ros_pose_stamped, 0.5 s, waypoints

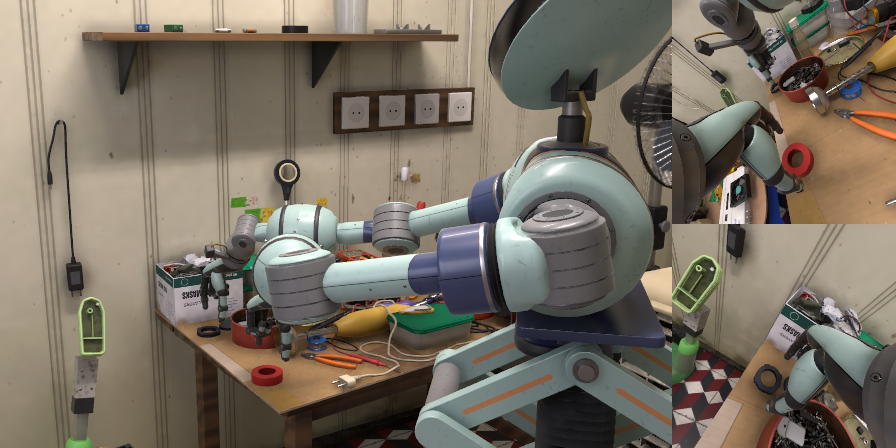R 762 -394 60, 6 8 -100, 73 -68 -1, 47, tips 15 4 124, 15 89 125, 6 44 74, -10 40 66. L 559 -194 71, 0 0 -100, -78 63 0, 54, tips 15 0 124, 15 -94 126, 6 -44 74, -10 -41 66. Camera 104 1147 651, 23 -94 -23, -97 -24 0
right_pose: {position: {x: 0.7617, y: -0.3935, z: 0.0598}, orientation: {x: -0.915, y: -0.400, z: -0.042, w: 0.023}}
right_gripper: {position: 0.0470}
right_thumb: {thumb_x: 0.0154, thumb_y: 0.0044, thumb_z: 0.1245}
right_index: {index_x: 0.0152, index_y: 0.0894, index_z: 0.1254}
right_middle: {middle_x: 0.0059, middle_y: 0.0435, middle_z: 0.0742}
right_ring: {ring_x: -0.0102, ring_y: 0.0402, ring_z: 0.0664}
left_pose: {position: {x: 0.5591, y: -0.1944, z: 0.0706}, orientation: {x: -0.432, y: 0.902, z: 0.002, w: 0.001}}
left_gripper: {position: 0.0538}
left_thumb: {thumb_x: 0.0150, thumb_y: 0.0001, thumb_z: 0.1244}
left_index: {index_x: 0.0153, index_y: -0.0936, index_z: 0.1258}
left_middle: {middle_x: 0.0060, middle_y: -0.0439, middle_z: 0.0743}
left_ring: {ring_x: -0.0099, ring_y: -0.0406, ring_z: 0.0663}

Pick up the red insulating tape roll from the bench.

right_pose: {position: {x: 0.7716, y: -0.3942, z: 0.0093}, orientation: {x: -0.912, y: -0.399, z: -0.088, w: 0.040}}
right_gripper: {position: 0.0467}
right_thumb: {thumb_x: 0.0153, thumb_y: 0.0044, thumb_z: 0.1245}
right_index: {index_x: 0.0152, index_y: 0.0891, index_z: 0.1254}
right_middle: {middle_x: 0.0059, middle_y: 0.0433, middle_z: 0.0747}
right_ring: {ring_x: -0.0102, ring_y: 0.0409, ring_z: 0.0660}
left_pose: {position: {x: 0.5679, y: -0.1946, z: 0.0197}, orientation: {x: -0.428, y: 0.904, z: 0.002, w: 0.001}}
left_gripper: {position: 0.0537}
left_thumb: {thumb_x: 0.0150, thumb_y: 0.0002, thumb_z: 0.1248}
left_index: {index_x: 0.0154, index_y: -0.0938, index_z: 0.1258}
left_middle: {middle_x: 0.0060, middle_y: -0.0439, middle_z: 0.0748}
left_ring: {ring_x: -0.0099, ring_y: -0.0405, ring_z: 0.0667}
